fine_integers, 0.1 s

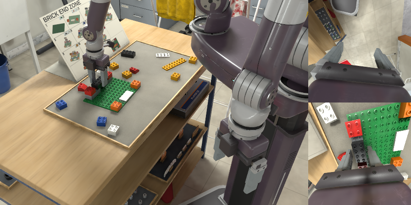R 358 -484 53, 0 0 -100, -58 82 1, 46. L 317 265 259, 0 0 -100, 0 100 0, 94. Base. Camera 713 592 832, -39 -68 -62, -87 49 1
35780,-48429,5309,9517,-29907,-70,4639,31695,26508,25911,-1,-31404,-4,9400,0,0,0

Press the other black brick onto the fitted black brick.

35764,-48413,5313,9511,-29913,-72,4639,31674,26533,25900,-1,-31410,4,9400,-3,2,0
